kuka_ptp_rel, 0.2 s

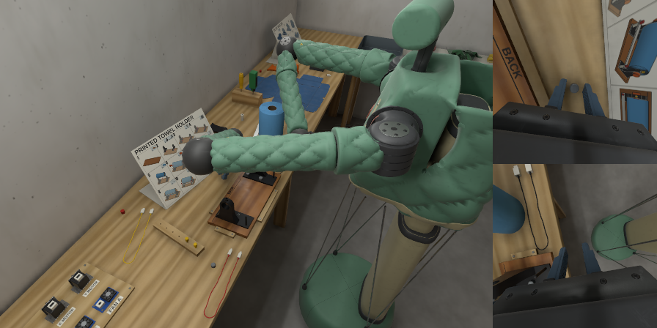R joints 88 19 -120 136 -103 90 29, 393 -49 123, 0 -38 -93, -100 0 0, 29. L joints 86 24 -119 100 66 -76 -37, 737 78 23, 17 29 -94, 86 -52 -1, 32. Torso joints 845. Base. Camera 146 1041 1098, 32 -67 -67, -90 -43 -1

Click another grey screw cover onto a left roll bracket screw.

L: PTP_REL {A1 -0.30, A2 -0.08, A3 -0.07, A4 -0.24, A5 -0.24, A6 0.16, A7 0.03}
